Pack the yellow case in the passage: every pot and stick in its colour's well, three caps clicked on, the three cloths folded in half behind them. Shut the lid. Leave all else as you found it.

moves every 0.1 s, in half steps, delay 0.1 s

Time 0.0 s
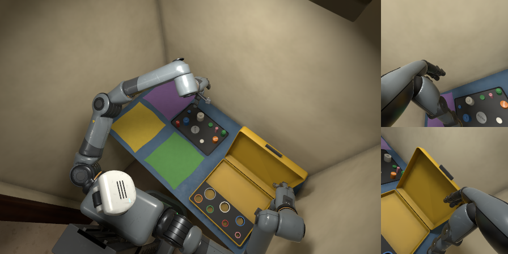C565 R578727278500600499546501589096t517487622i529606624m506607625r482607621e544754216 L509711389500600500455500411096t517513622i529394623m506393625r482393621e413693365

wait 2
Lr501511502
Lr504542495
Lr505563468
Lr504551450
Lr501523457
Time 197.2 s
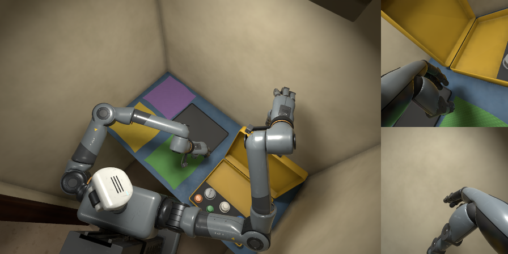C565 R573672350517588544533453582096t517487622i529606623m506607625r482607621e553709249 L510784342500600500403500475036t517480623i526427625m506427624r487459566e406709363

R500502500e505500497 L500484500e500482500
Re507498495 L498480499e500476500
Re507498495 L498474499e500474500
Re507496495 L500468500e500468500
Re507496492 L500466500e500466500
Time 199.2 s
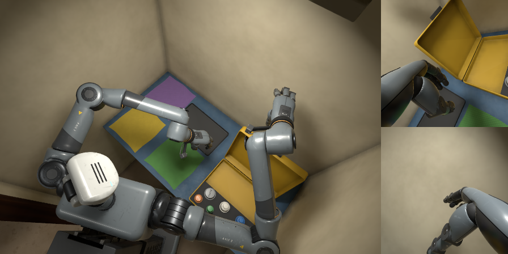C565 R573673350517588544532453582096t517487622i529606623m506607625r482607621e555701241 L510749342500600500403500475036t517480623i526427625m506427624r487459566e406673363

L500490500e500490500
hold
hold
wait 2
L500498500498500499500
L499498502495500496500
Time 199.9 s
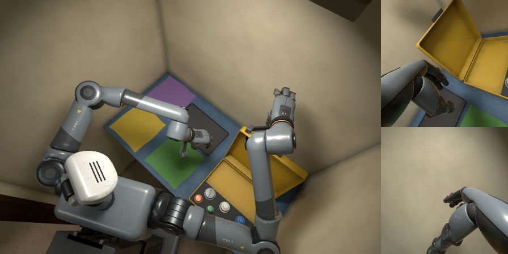C565 R573673350517588544532453582096t517487622i529606623m506607625r482607621e555701241 L510747342500600500403500475036t517480623i526427625m506427624r487459566e406671363

L499496502489498491500e481502507
L499492502485496487500
L498488499478494483500e470506510
L500484494469490478500e465510512
L502478480456486475500e460522515
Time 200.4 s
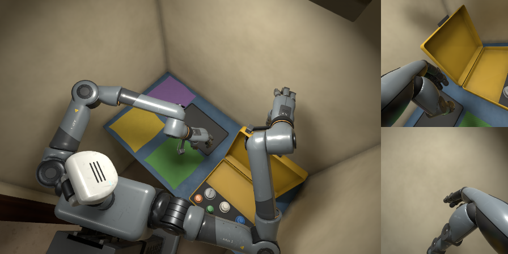C565 R573673350517588544532453582096t517487622i529606623m506607625r482607621e555701241 L511745342510599488404506472036t517480623i526427625m506427624r487459566e401673365

L507466458433478470500e459538517
L514450435406466471500e461558517
L519434426382460476500e467574513
L524418430366456483500e475590510
L527408452355454490500e482604503
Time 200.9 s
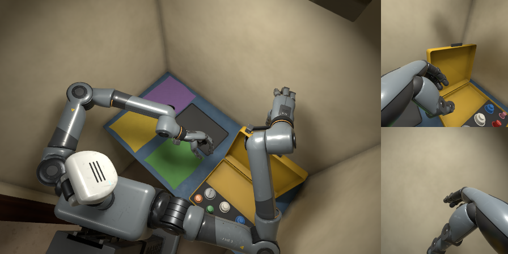C565 R572673351517588544532453582096t517487622i529606623m506607625r482607621e555701241 L514733328541564435416499445036t517480623i526427625m506427624r487459566e391684369

L526404480342454495500e480612496
L520412517333454499500
L513428554326456504500
L505458585320458507500
L495498605315460511500
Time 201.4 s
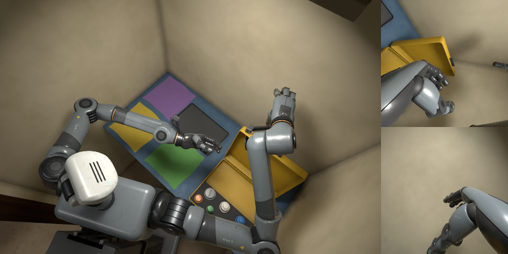C565 R573673350517588544532453582096t517487622i529606623m506607625r482607621e555701241 L521707327574458448438426472036t517480623i526427625m506427624r487459566e386710367

L486540610312460511500e474618445
L475580601311460512500e474616432
L461616583312462514500e471608424
L449636559319460512500e467594423
L439640537336456513500e467576426
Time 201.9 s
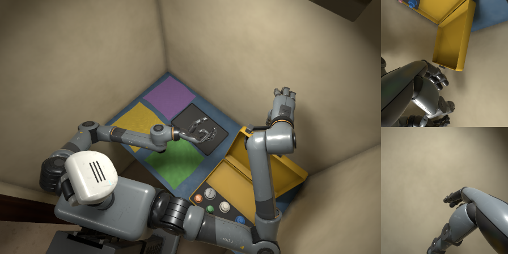C565 R573673350517588544532453582096t517487622i529606623m506607625r482607621e555701241 L516722358577479560437464569036t517480623i526427625m506427624r487459566e379739353

L429632523354452515500e464558431
L422618514376448517500e464544441
L416604511398446517500e463532451
L413592508413444517500e462524459
L411578510426444518500e464514466
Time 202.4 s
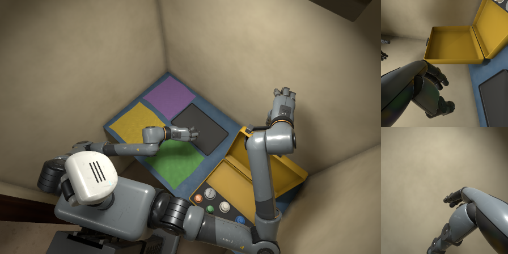C565 R573673350517588544532453582096t517487622i529606623m506607625r482607621e555701241 L496759364543572554410531531036t517480623i526427625m506426624r487459566e369754336

L413566511437444517500e465510470
L417556510449446516500e470506474
L424548508457448516500e473504479
L431536506467452513500e475502483
L438530507474458512500e478500486
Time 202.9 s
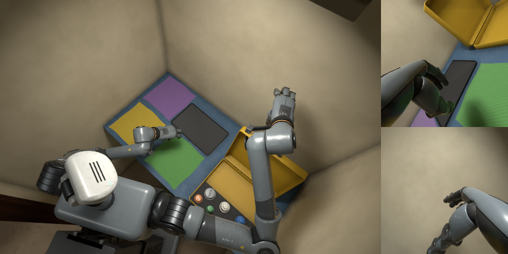C565 R573673350517588544532453582096t517487622i529606623m506607625r482607621e555701241 L470778365510598516408516463036t517480623i526427625m506426624r487459566e358757327

L448524505478464510500e482500487
L456518504482472508500e487498491
L469512502489478506500e490500494
L480508501493486505500e494500498
L490504499497494503500
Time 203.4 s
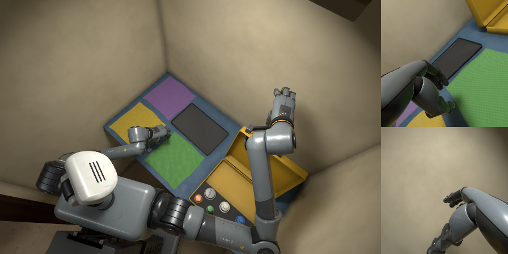C565 R573673350517588544532453582096t517487622i529606623m506607625r482607621e555701241 L458783365501600501421502439036t517480623i526427625m506426624r487459566e354756324

L496500502499498502500
L500500500
hold
L500500500
Re502508510
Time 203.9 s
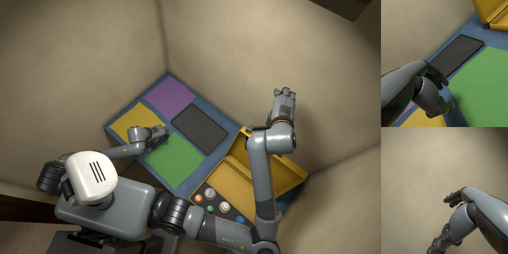C565 R573673350517588544532453582096t517487622i529606623m506607625r482607621e555701241 L457784365500600500423500436036t517480623i526427625m506426624r487459566e354756324

Re504526525
R501498498e505540539
Re504546546
Re503544554
Re500548561
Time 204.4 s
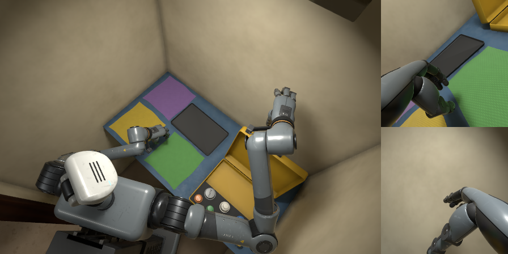C565 R573672350517588544532453582096t517487622i529606623m506607625r482607621e556711251 L457784365500600500423500436036t517480623i526427625m506426624r487459566e354756324

Re497544564
Re493542566
Re489540570
R500500500e486536573
Re488524553
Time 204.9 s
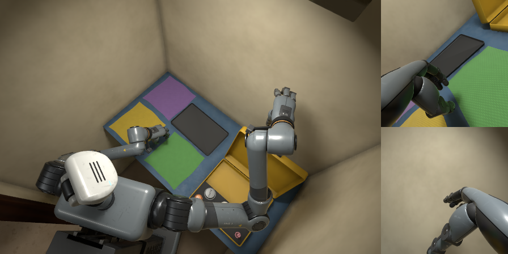C565 R573672350517588544532453582096t517487622i529606623m506607625r482607621e553722269 L457784365500600500423500436036t517480623i526427625m506426624r487459566e354756324

hold
hold
hold
hold
hold
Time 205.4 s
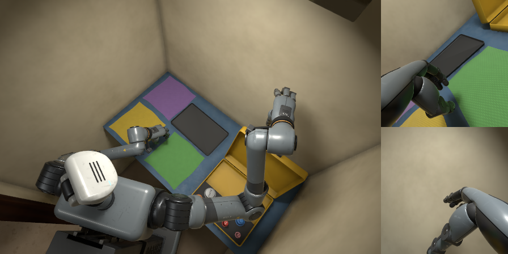C565 R573672350517588544532453582096t517487622i529606623m506607625r482607621e553723272 L457784365500600500423500436036t517480623i526427625m506426624r487459566e354756324

hold
Rr501485501
Rr504457493
Rr505439466
Rr503453449
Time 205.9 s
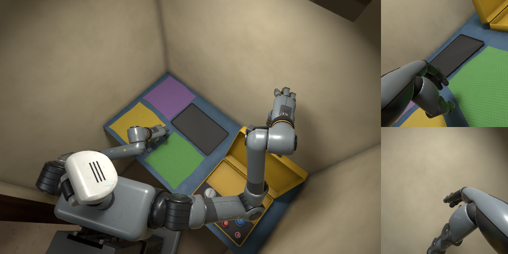C565 R573672350517588544532453582096t517487622i529606623m506607625r485574618e553723272 L457784365500600500423500436036t517480623i526427625m506426624r487459566e354756324

Rr501479459
Rr500496481
Rr500499493
Rt500501501i500499501m500498500r500500496 Lt500502500i500498500m500498500
R495504503500502500500t500507502i499493501m500493500 Lt500507500i501492500m500493500
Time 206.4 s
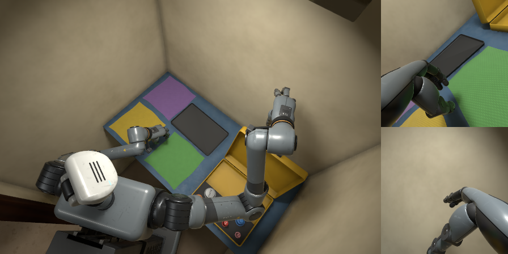C565 R573672350517588544532453582096t517487622i529606623m506607625r487540570e553723272 L457784365500600500423500436036t517480623i526427625m506426624r487459566e354756324

R488510511499502502500t500511502i499489501m500488500 L500502500t500509500i501491500m500491500
R479518518496502502500t500510501i499486500m500488500 L498504499
R468526528495504503500t500511500i499488500m500488500 L498506499m500497500
R457534537493506502500t500510500i499489500m500488500 L498506499
R449542543492508503500t500511500i499494500m500495500 L498508499
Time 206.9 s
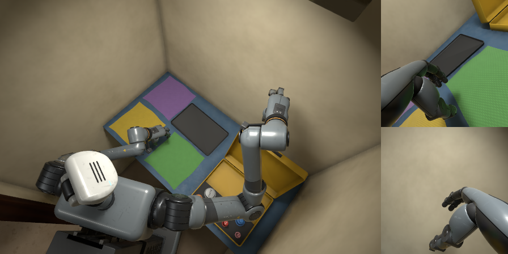C565 R568676354517590541535455582074t517500624i527590624m506592625r487540567e552723272 L457785365500600500423500436054t517489623i527418625m506417624r487459566e354756324

R442548548490508505500t500505500i500496500m500495500 L498510499
R440554551489508506500t500504500m500497500 L498510499
R441560546488510505500t500501500i500498500m500498500r500500499 L498510499
R443566541489510504500t500508500i500495500m500496500r500500498 L498510499
R445572532490508505500t500501500i500500501m500499500r500501500 L500508497
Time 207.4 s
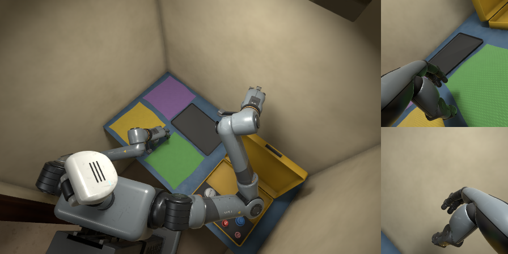C565 R552692367516594530544466583056t517510624i527582625m506583625r487540567e552723276 L457787365500600500423500436055t517489623i527418625m506417624r487459566e353757323

R450578523489506506500i500501500 L500508497
R458584514488506508500i500502500r500500501 L500510497
R462588507489504509500 L498510499
R466590499489504509500 L498510499
R469590496488504508500 L498510499
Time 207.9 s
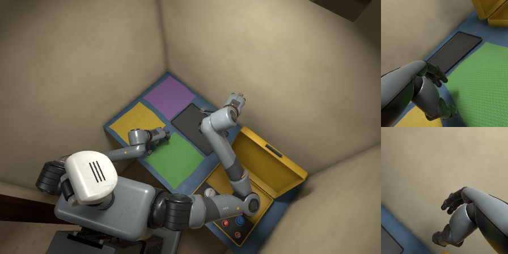C565 R540714371511597520551477583055t517511624i527582625m506582625r487540567e549730275 L456790364500600500423500436055t517489623i527418625m506417624r487459566e353757322

R471588493489504506500 L500510497
R470590492489504506500 L498510499
R469590486489506506500 L498510499
R469588484489506506500 L498508499
R469588478492504506500 L500508497
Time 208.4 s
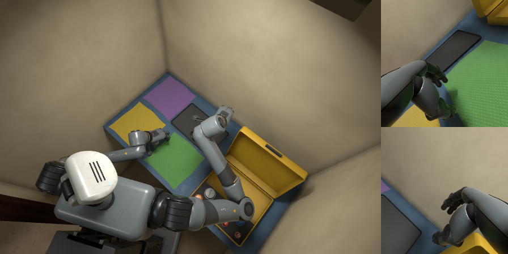C565 R532738368506599509556489582055t517511624i527582625m506582625r487540567e545737269 L456793364500600500423500436055t517489623i527418625m506417624r487459566e353757320

R469586475493502505500 L500510497
R467584471495502503500 L500510497
R467582468495502503500e486516456 L497510497
R465582464495502503500e486514456 L497510497
R463580460496502505500e483514456 L498510499
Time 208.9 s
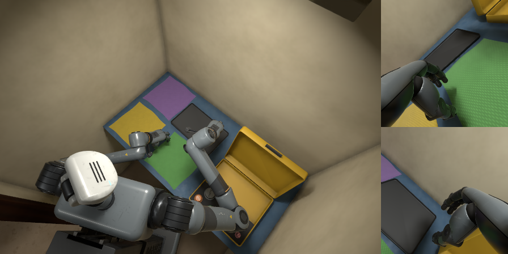C565 R524759361503600504558495581055t517511624i527582625m506582625r487540567e541742260 L456795363500600500423500436055t517489623i527418625m506417624r487459566e352758320

R460576457496502505500 L501510498
R460572454496502505500 L500510497
R456570450 L498510499
R453566448 L498510499
R450562445498500499500 L498508499
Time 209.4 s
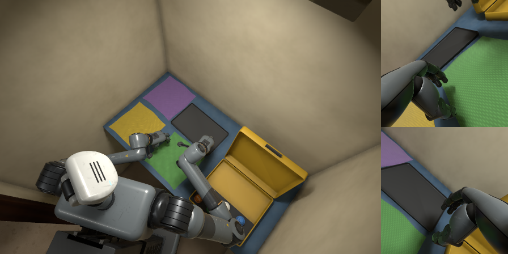C565 R513779349500600501559500581055t517511624i527582625m506582625r487540567e536746247 L456798363500600500423500436055t517489623i527418625m506417624r487459566e352758319

R448558444e479502457 L498508499
R448554447e481498462 L498510499
R451554449e479500463 L500510497
R459548456e480502469 L500508497
R468542464e484502476 L498506499
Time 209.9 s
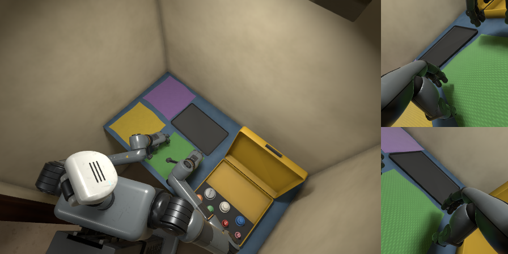C565 R498796334501600500559499581055t517511624i527582625m506582625r487540567e528747235 L455801362500600500423500436055t517489623i527418625m506417624r487459566e352758317

R477530475e488500484 L500504500
R485520484e492500491 L500504500
R491510492
R497504497
hold
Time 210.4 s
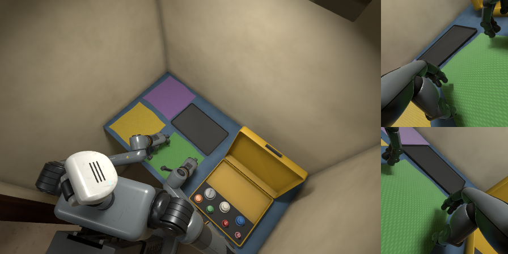C565 R493801329500600500559500581055t517511624i527582625m506582625r487540567e527747232 L455801362500600500423500436055t517489623i527418625m506417624r487459566e352758317

hold
R500502500 L500502500
R501506498500502500500 L500506500
R501512498 L500514500
R501518498 L500518500
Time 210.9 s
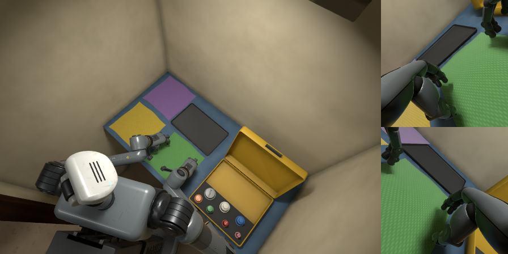C565 R493803328500600500560500580055t517511624i527582625m506582625r487540567e526747232 L455803362500600500423500436055t517489623i527418625m506417624r487459566e352758317

R500520500 L500520497
R501520498 L501520498
R501520498 L501520498
R500518497 L500518500
R498514499 L500514500
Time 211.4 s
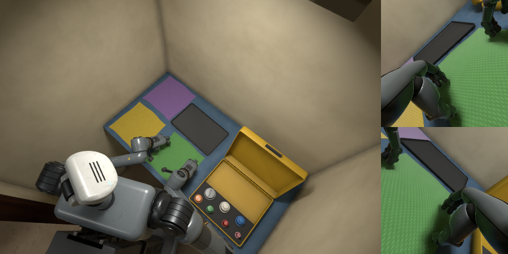C565 R493808328500600500560500580055t517511624i527582625m506582625r487540567e525747232 L455808362500600500423500436055t517489623i527418625m506417624r487459566e352759316

R500510500 L500508500
L500504500
R500502500
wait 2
Rm500501500 L500502500
R500504500 L500504500
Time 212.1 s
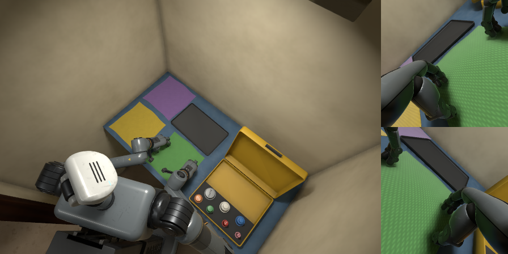C565 R493809328500600500560500580055t517511624i527582625m506582624r487540567e525748232 L455810362500600500423500436055t517489623i527418625m506417624r487459566e352759315

L500506500
R500506500 L500506500
L500506500
L500506500500500500500
Rm500501501
Lt500499500
Rt500501500 Lm500499501
hold
Rt500503500i500497500m500498501 Lt500496500i500503500m500502500
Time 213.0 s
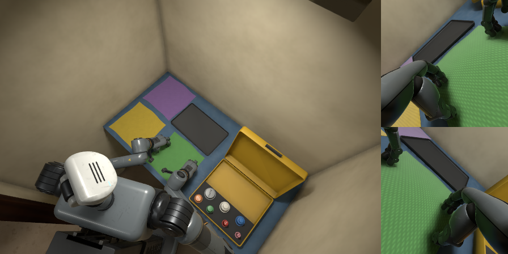C565 R493810328501600500560499580055t517511624i527582625m506582624r487540567e525748232 L456810362500600501423501436055t517490623i527418625m506418624r487459566e353759315

Rt500505500i500495500m500495500 Lt500494500i500505500m500505500
hold
Ri500495500m500495500 Li500505500m500505500
Ri499495500m500499500 Li500505500m500505500
Rt500505500i499494500 Lt500495500i500505500m500505500
Ri499494500 Li500505500m500505500
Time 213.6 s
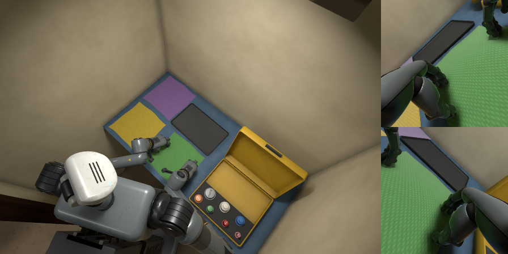C565 R493809328501600500560499580049t517512624i526574625m506581625r487540567e525748232 L456810362501600501423501436047t516487623i526426625m506421625r487459566e353759315

Ri499494500 Lt500495500i500505500m500505500
Rt500505500i499493500 Li500505500m500505500
Rt500506500i499492499 Lt501495500i500505500m500501500
Ri500497499 Lt501495500i500505500
Rt500506500 Lt501494500i500505500
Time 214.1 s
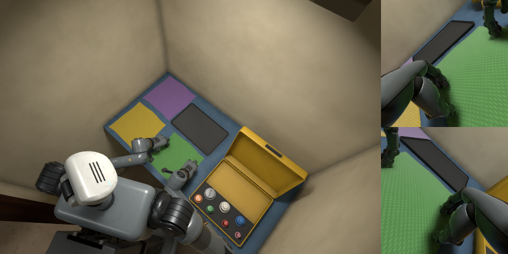C565 R493809328500600501560499580044t516515624i526570626m506581625r487540567e525748232 L456810362501600501423501436041t516485624i525432625m506422625r487459566e353759315

Li500505500
Rt501506500 Lt501494500i500505500m500501500
Rt501506499 Lt501494500i500505500
Rt501503499m500499500 Lt501498500i499505500
Rt501507499i500498500m500497500r500500499 Li499506500
